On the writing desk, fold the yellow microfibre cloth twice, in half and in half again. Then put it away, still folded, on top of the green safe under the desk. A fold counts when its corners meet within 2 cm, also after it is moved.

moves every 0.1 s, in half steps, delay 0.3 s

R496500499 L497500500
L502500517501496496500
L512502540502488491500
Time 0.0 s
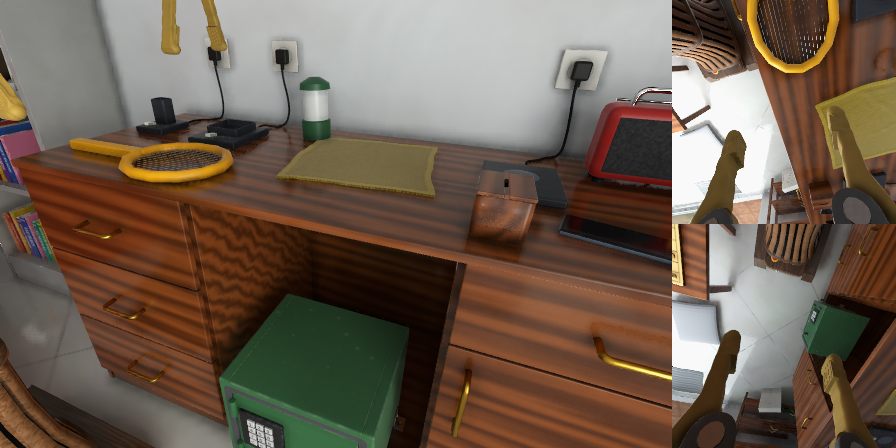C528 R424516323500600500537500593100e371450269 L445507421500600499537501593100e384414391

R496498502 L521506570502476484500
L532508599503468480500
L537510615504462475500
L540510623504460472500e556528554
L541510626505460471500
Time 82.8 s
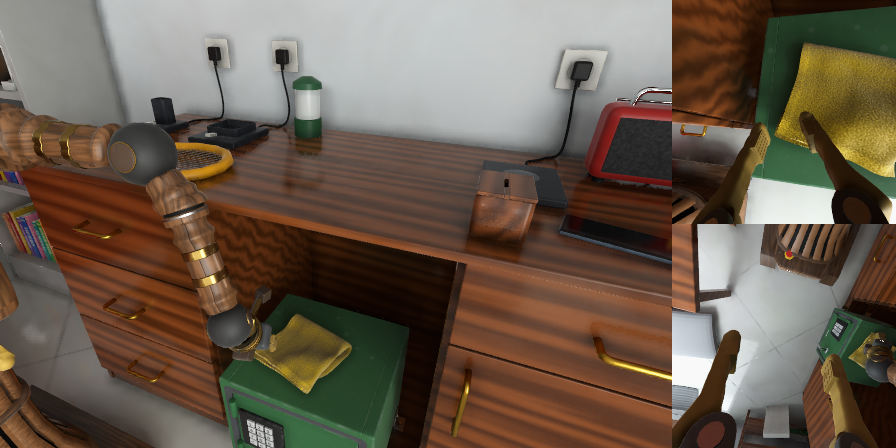C528 R416570303500600500537500593100e360505251 L462648399506581559600499491042e427535388

hold
hold
hold
L506498496501510503500
L516496490501520503500
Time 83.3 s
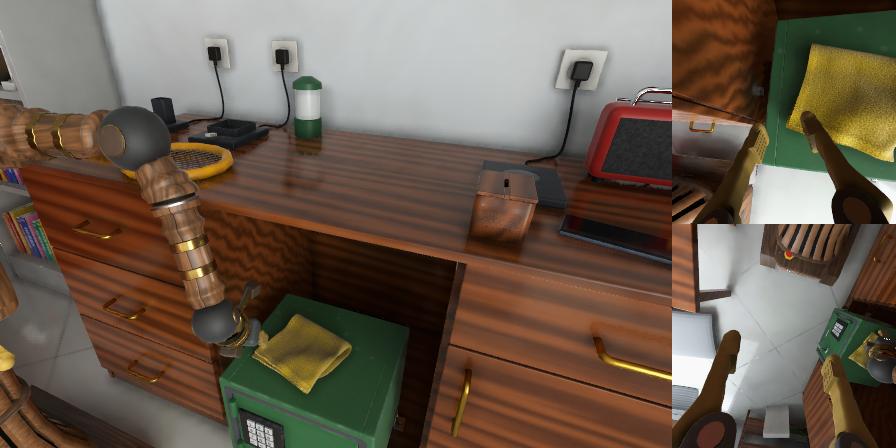C528 R416570303500600500537500593100e360505251 L458645397505581559600500491042e426532387

L528496484503534503500e499524496
L536494480503542505500e499524491
L541494478503548505500e501526492
L544494474503548505500e498524487
L544494474503548505500
L544498474503550505500
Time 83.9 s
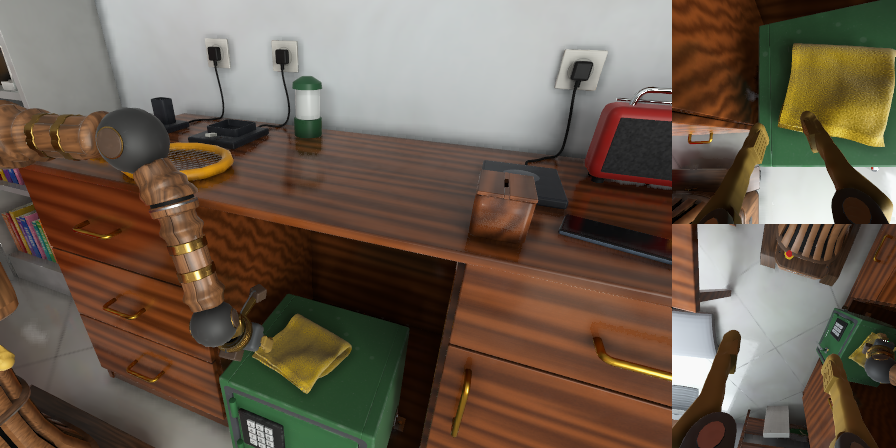C528 R416570303500600500537500593100e360505251 L462645395513580558597502476042e426533386

L544498474503550505500
L544498474503550505500
L542498474503550505500
L542498474503550505500
L542498474503550505500
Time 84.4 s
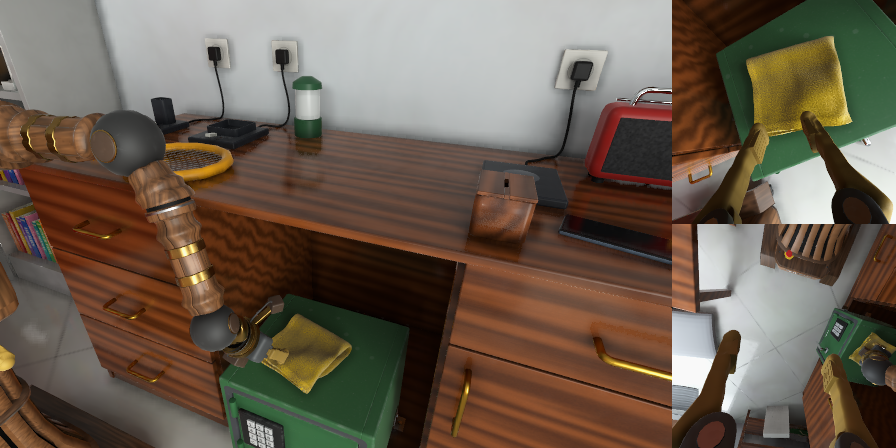C528 R416570303500600500537500593100e360505251 L472645389529580552583507444042e425533384

L542500474503548505500
L543508472503548505500e505540510
L543518470503546505500e507554511
L538528475501540503500e505566510
L530532478501530503500
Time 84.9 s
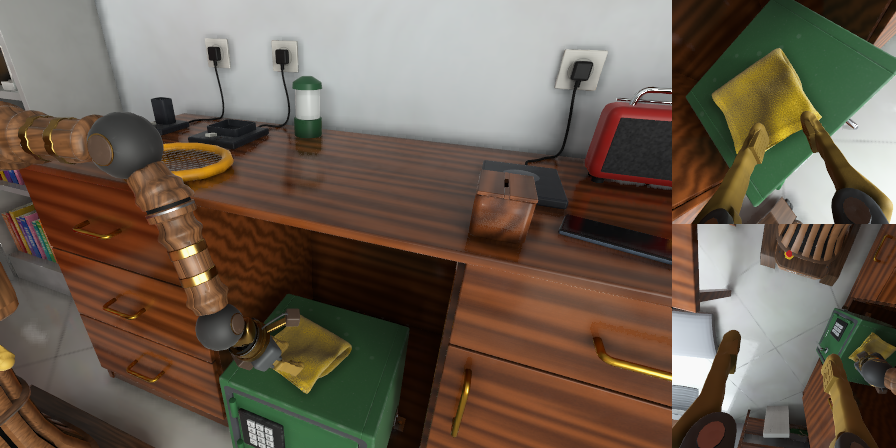C528 R416570303500600500537500593100e360505251 L482645384542581542557512419042e425533382

L516522489
L506512496
hold
hold
hold
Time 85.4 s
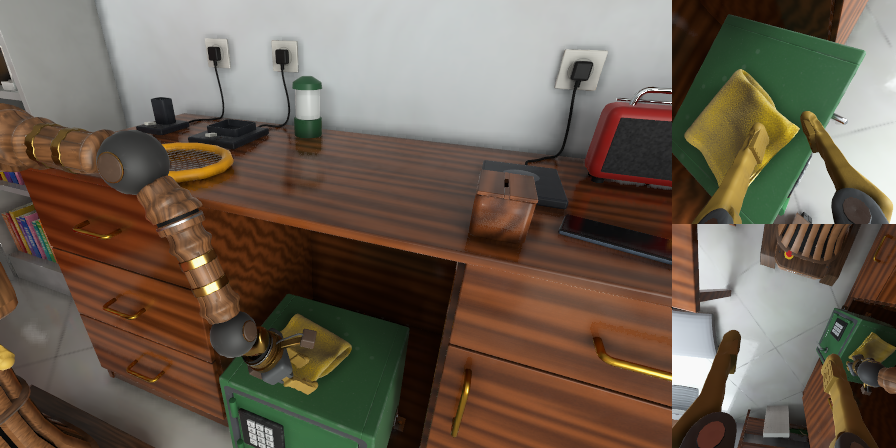C528 R416570303500600500537500593100e361504251 L490650378549581531534515407042e426541384

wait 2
L497514503499500497500
L497530503
L496532505
L495520503499502497496
L494506504
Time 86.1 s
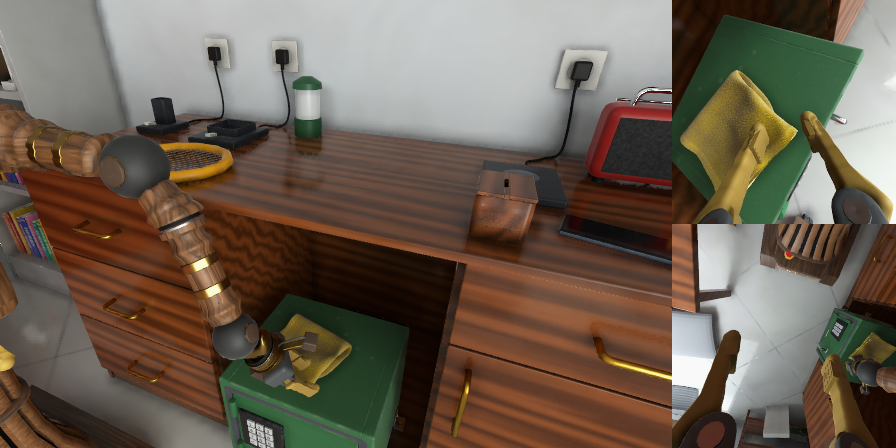C528 R416570303500600500537500593100e361504251 L491651378549581530534514407042e425542384

L491502508501500498489
L491498510500500500500
L490498511500500500489
L489496513
L489496515500500500490
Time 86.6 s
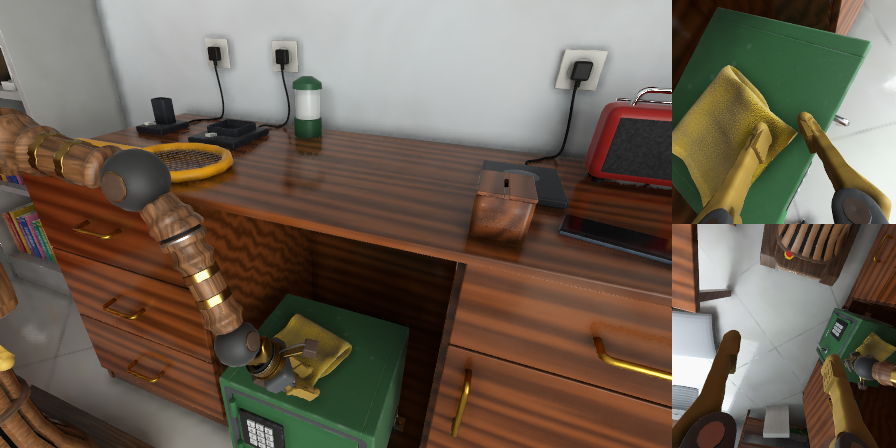C528 R416570303500600500537500593100e361504251 L491656379551581530534514407030e425547383

L489496515
L489496515501500498495
L489496515501500498495
L490494511
L493490508
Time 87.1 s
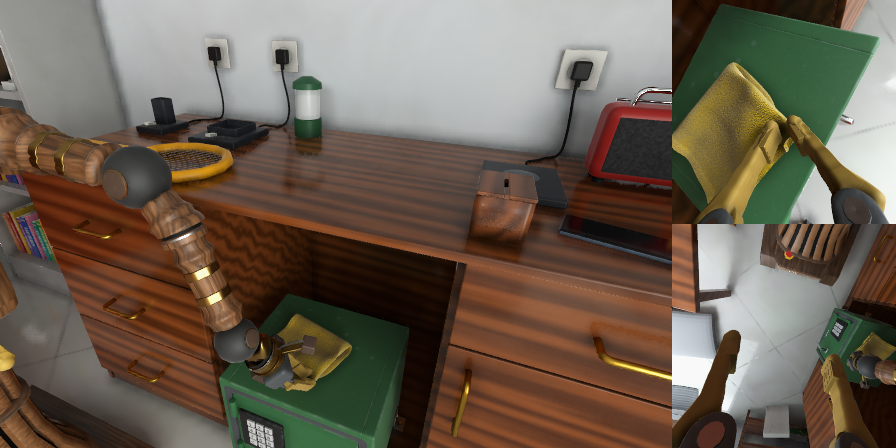C528 R416570303500600500537500593100e361504251 L490656381550581530534514407010e425546384

L494484506
L493472508500500500490
L492462512
L491456520e506476519
L491454527e505474523
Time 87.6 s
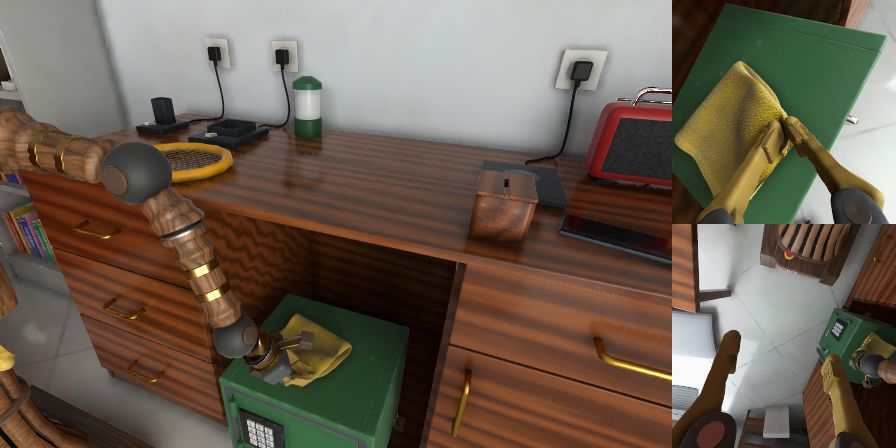C528 R416570303500600500537500593100e361504251 L490655383551581530534514407004e426544384

L490456530e505474525
L490460530
L490472524
hold
L494494506
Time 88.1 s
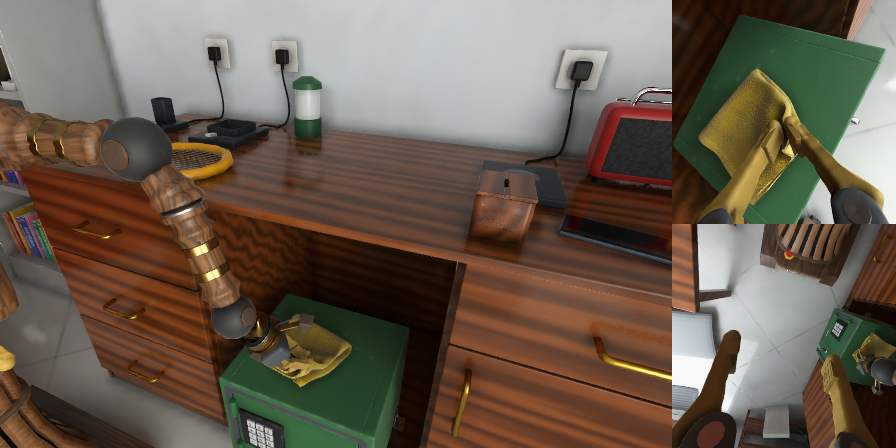C528 R416571303500600500537500593100e360505251 L489647387551581530534514407003e426535387

hold
L495496503
hold
L496504492
L502520475
L504534463
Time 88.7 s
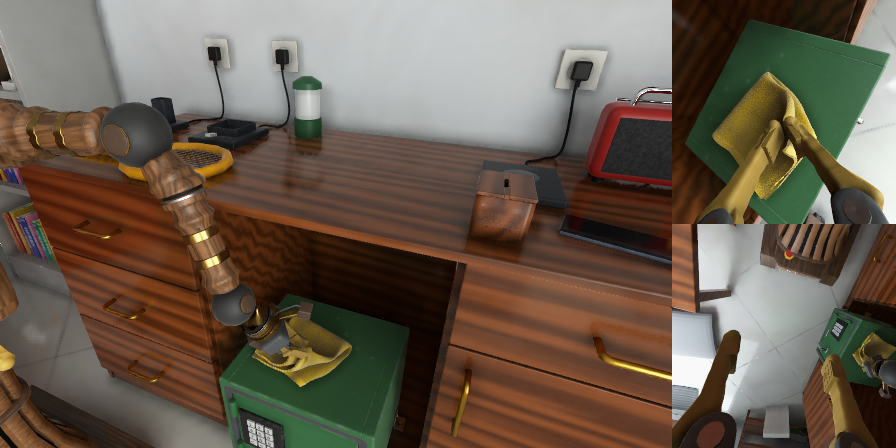C528 R416570303500600500537500593100e360505251 L488644390550581530534514407003e426531389

L503542459
L501542465
L499542472
L498534480
L498516487
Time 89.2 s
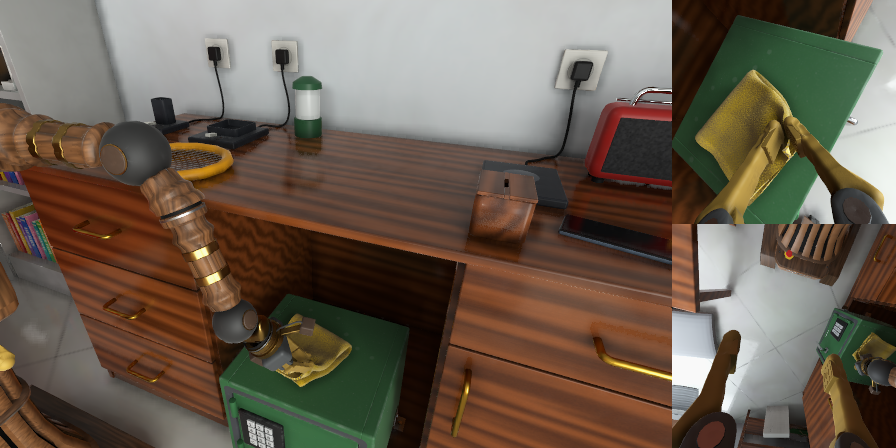C528 R416570303500600500537500593100e360505251 L490651383550581531534514407003e426540385

L500498487498502499511
L501484485
L501472485500500500518
L499460491
L489458501499492497512
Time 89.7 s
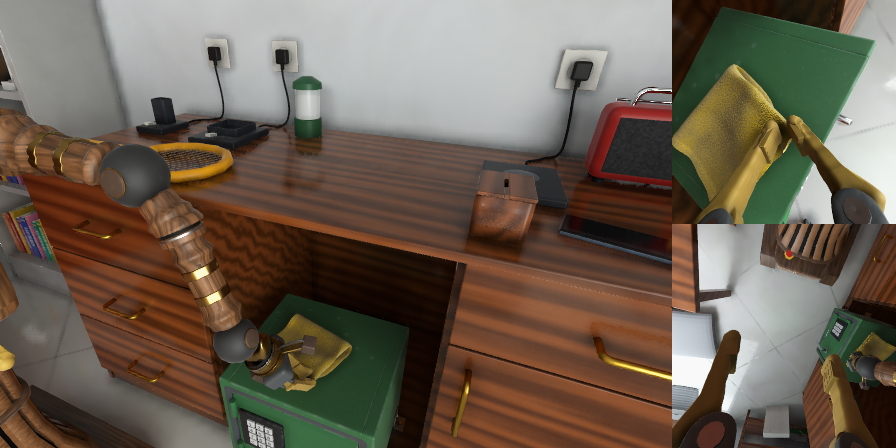C528 R416570303500600500537500593100e360505251 L491655380550581530534514407014e425545383

L479462514496480494500
L469472524494468492504e502494507
L465478529492460491500
L463482530492456491504
L461486529492456491500
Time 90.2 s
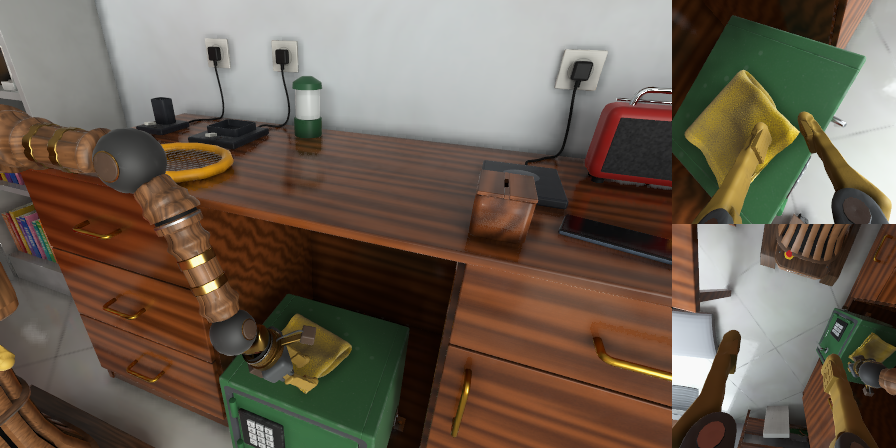C528 R416570303500600500537500593100e360505251 L490648379549581532540512409039e425539382

L461488529492456491503
L461492529492456491500
L461494529492456491500
L461496529492458491500
L463496528492458491505
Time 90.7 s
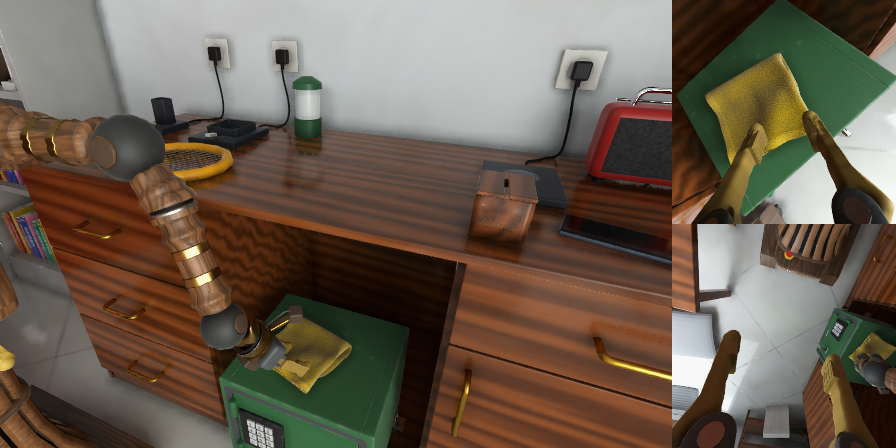C528 R416570303500600500537500593100e360505251 L483645385543580542566504425047e425534383

L463496528492458491500
L463496528492456491500e507520517
L462496527492456491500e508518521
L462496527492456491505
L462496527492456491500
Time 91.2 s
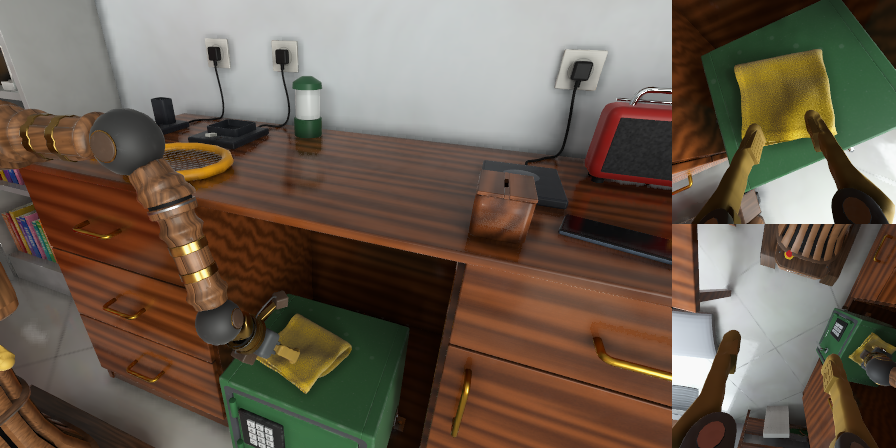C528 R416570303500600500537500593100e360505251 L476645391534580549586495449052e425532384

L462502527492456491500
L461508529492456491500
L463516528494460492505
L465522524494466494500
L473522518496476494500
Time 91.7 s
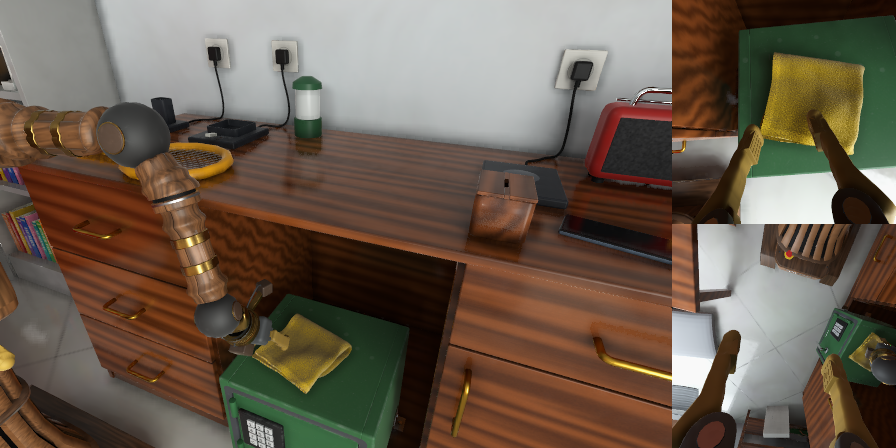C528 R416570303500600500537500593100e360505251 L468645397521582554598486482057e426531388

L484514511497486497500
hold
hold
hold
L496528499
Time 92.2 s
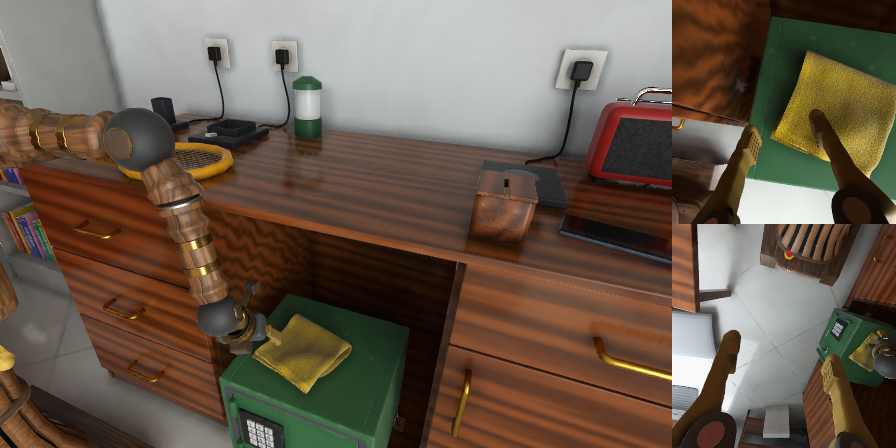C528 R416570303500600500537500593100e360505251 L463649401515583554599483499062e427533389

L494556498500500500500
L494560498
L496540499500500500494
L500516500
L506504500500500500483
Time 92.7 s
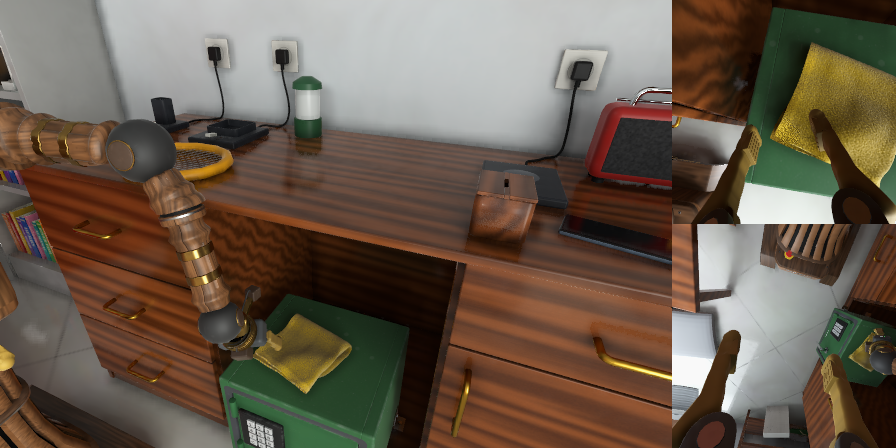C528 R416570303500600500537500593100e360505251 L463655400514583554599483500062e427537389

L510500501
L515498501500500500490
L516496501500500500490
L516496501500500500490
L518496502500500500490
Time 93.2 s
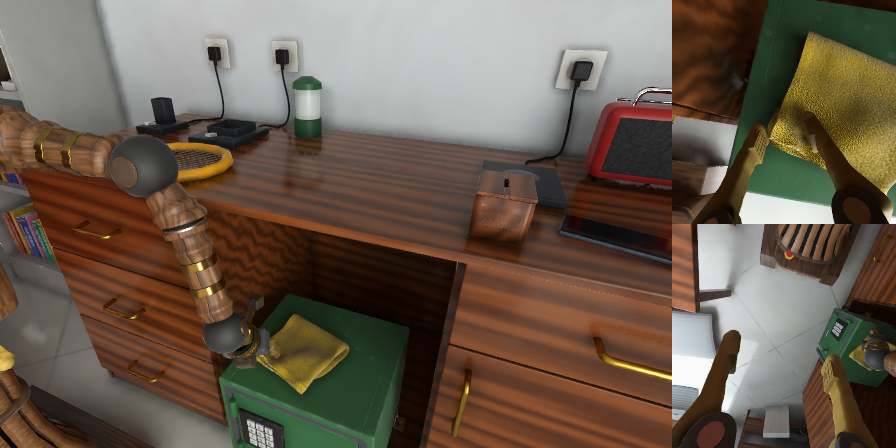C528 R416570303500600500537500593100e360505251 L464658400514583554599483500039e427543388

L516498501500500500490
L515498501501500498490
L510496501501502498492
L504492501500502500494
L502486501501502498500
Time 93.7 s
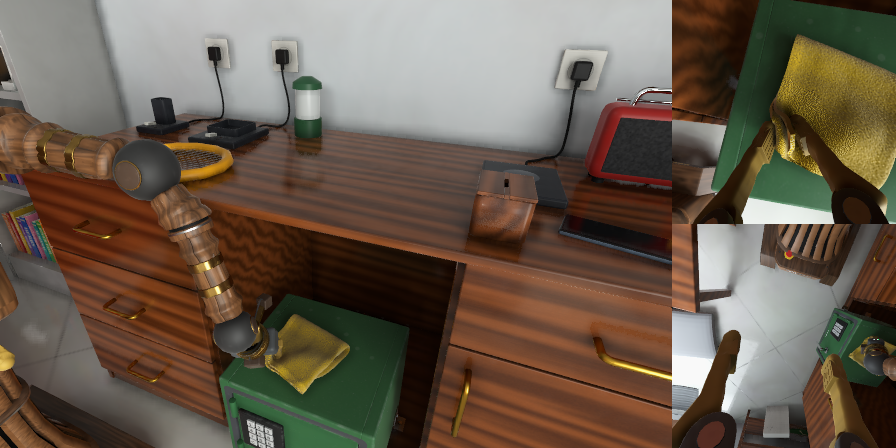C528 R416570303500600500537500593100e360505251 L468658400513583555599484501014e427545389

L503474499508502496500
L506464496517502493500e494518479
L506456494523502493500
L506456494524502491500
L502468494517502493500
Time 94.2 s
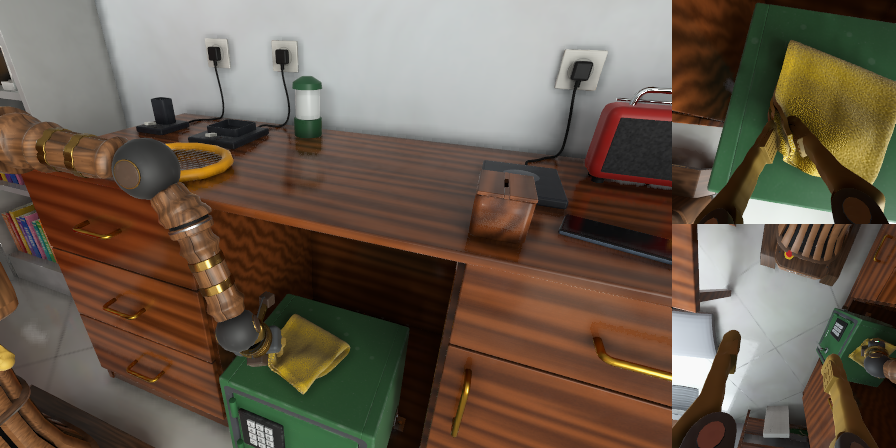C528 R416570303500600500537500593100e360505251 L470656400515581556598482499008e427544389

L501480498
hold
hold
hold
hold
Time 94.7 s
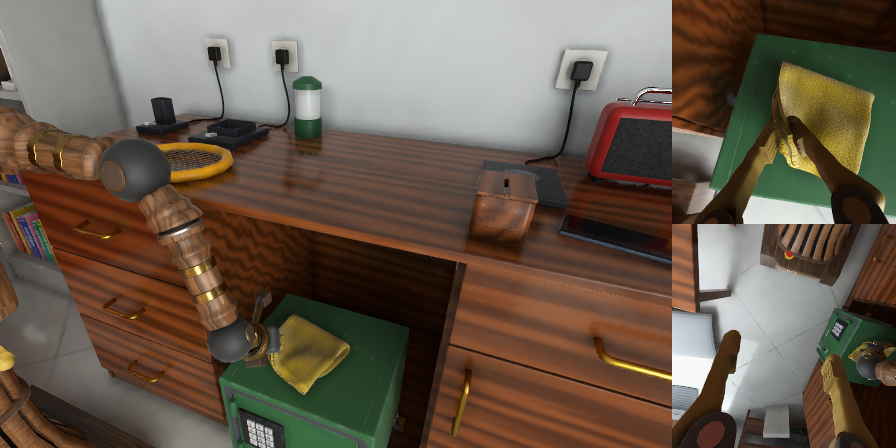C528 R416570303500600500537500593100e360505251 L472649399519573566598479496008e425543384

L503486497509504499500
L509472492516508495500
L519456487526514492500
L526446483532518492500
L534442480535522490500
L535442476535524490500
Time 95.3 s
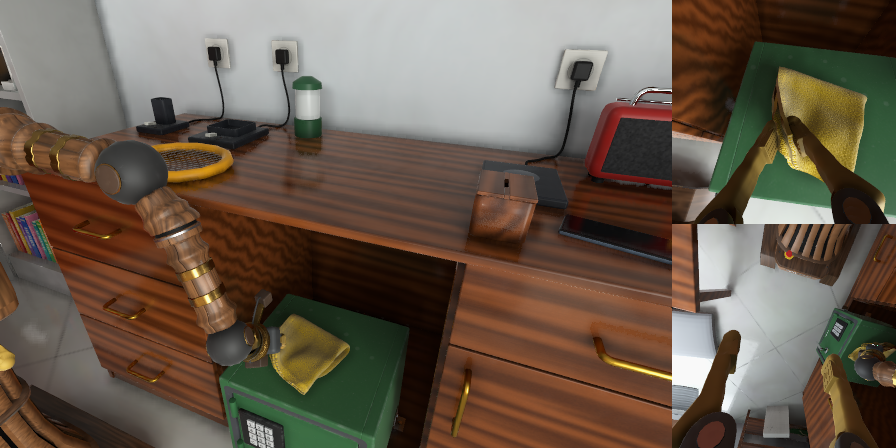C528 R416570303500600500537500593100e360505251 L473646398523568570597477490007e424543380

L540444473533528490500
L543446470530532491500
L546450469528536492500
L549454466523538493500
L552458462519540494500
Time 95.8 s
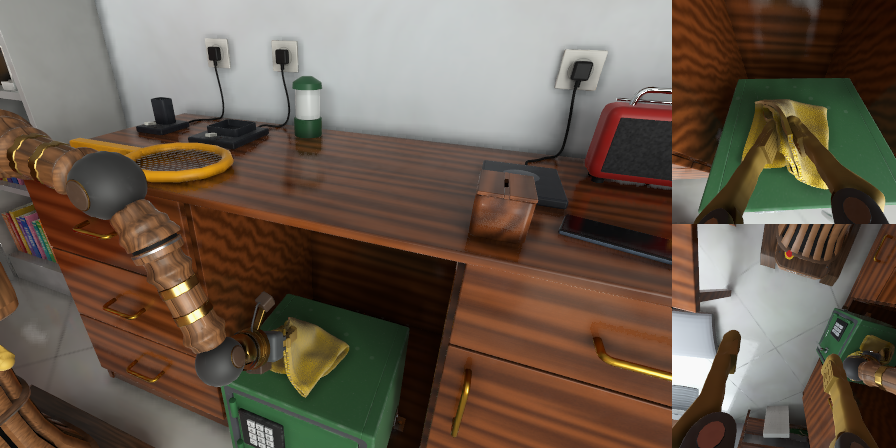C528 R416570303500600500537500593100e360505251 L481636394538550578593476471007e421544372

L554462463515540494500e494522492
L549468466511536497500
L541476471509530499500
L525484481504520499500
L511492491503512499500
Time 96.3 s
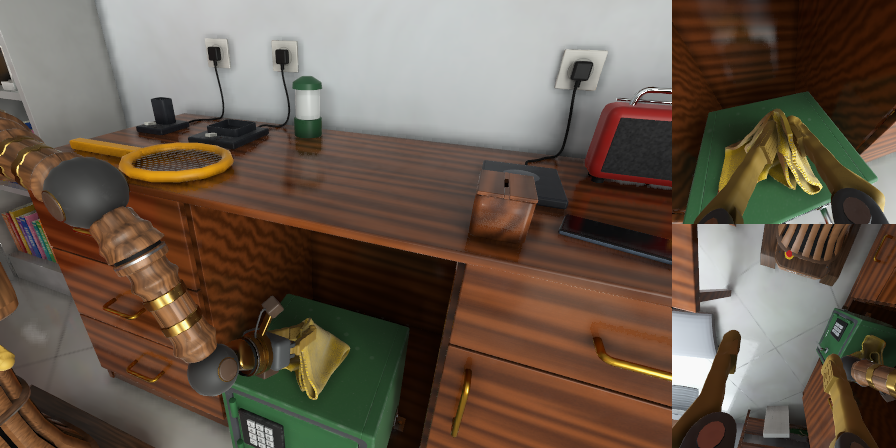C528 R416570303500600500537500593100e360505251 L492627386560536571580478444007e418544366

hold
hold
hold
hold
hold
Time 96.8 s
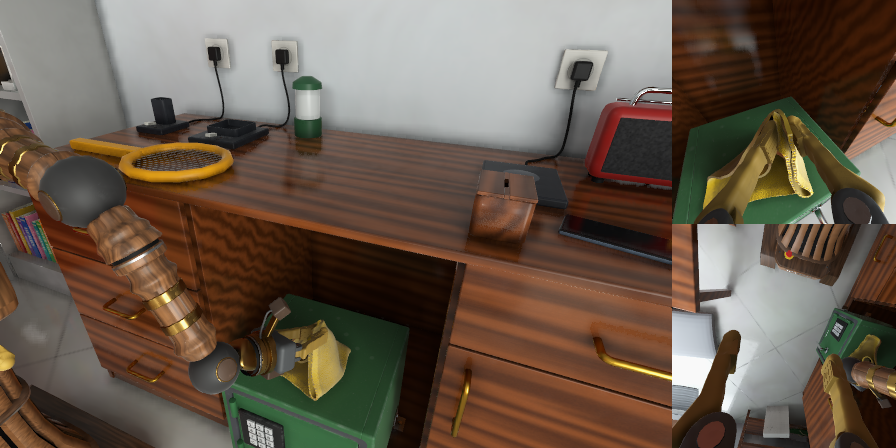C528 R416570303500600500537500593100e360505251 L497625383568533565573480434007e417544365

hold
hold
hold
hold
hold
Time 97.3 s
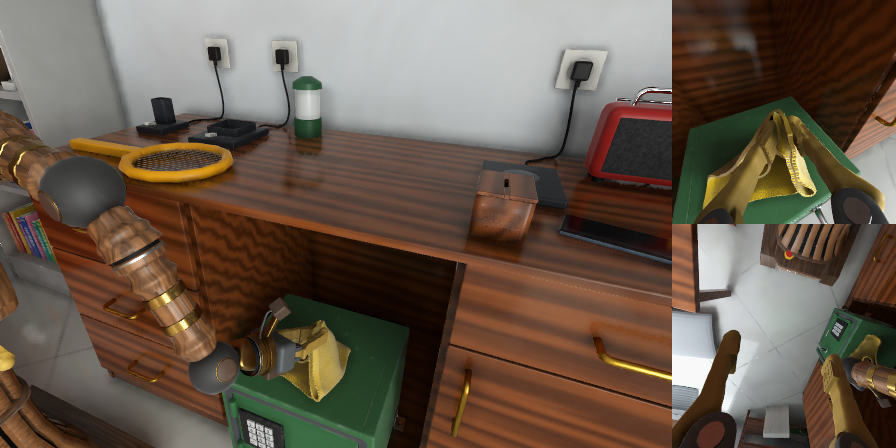C528 R416570303500600500537500593100e360505251 L497625383568533565573480434007e417544365

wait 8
L498498514
L499498529
L503500549
L503502560
L501504568
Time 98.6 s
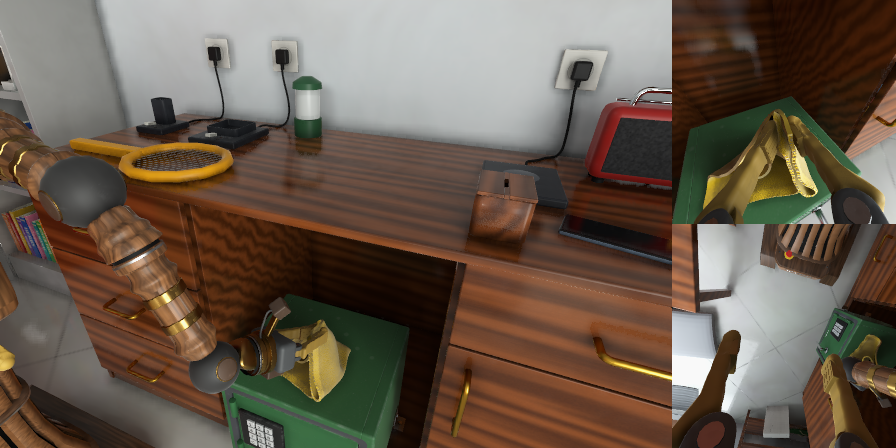C528 R416570303500600500537500593100e360505251 L497625384568533565573480434007e417544365

L498506569
L494506570
L488508568
L480510567e512514529
L473510565
